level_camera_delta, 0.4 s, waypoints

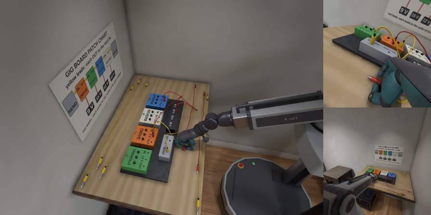R 109 896 538, -7 96 -27, -97 0 23, 9, tips 17 28 104, 18 67 105, 6 36 87, -8 31 78, -18 32 70. Base. Camera 902, -1 72 69, 100 1 0

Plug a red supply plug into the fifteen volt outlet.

R501504500500500500498t500503501i500498500m500500500r500500499l500500501 B500500500
